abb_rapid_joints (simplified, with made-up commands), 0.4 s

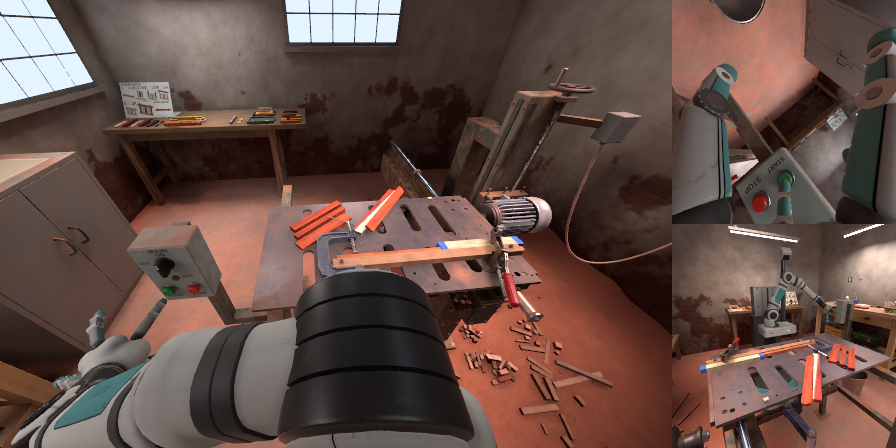R joints -83 19 108 -72 44 123, 300 589 102, 71 37 -60, 64 2 77, 158, tips 0 -90 146, 113 -36 129, 53 73 146, -53 73 146, -113 -37 129. Torso joints 474. Base. Head -7 40. Camera 24 179 630, 76 -10 -64, -12 -99 0
MoveAbsJ [-82.8,18.6,107.7,-71.8,43.9,122.8], v10, fine, tool0;
g_MoveTo 158.1;
Set_thumb [0.0,-90.1,146.5];
Set_index [113.0,-36.5,128.8];
Set_middle [53.3,73.1,146.3];
Set_ring [-52.8,73.3,146.1];
Set_little [-112.9,-36.6,129.1];
Set_torso [473.9];
Set_base [0.0,0.0,0.0];
Set_head [-7.0,39.9];

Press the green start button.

MoveAbsJ [-80.8,18.7,107.8,-72.6,42.2,122.3], v50, fine, tool0;
g_MoveTo 157.8;
Set_thumb [0.0,-90.3,146.5];
Set_index [112.7,-36.3,129.1];
Set_middle [53.1,72.4,146.1];
Set_ring [-52.5,73.0,146.2];
Set_little [-113.0,-36.5,129.3];
Set_base [-0.1,0.0,0.0];
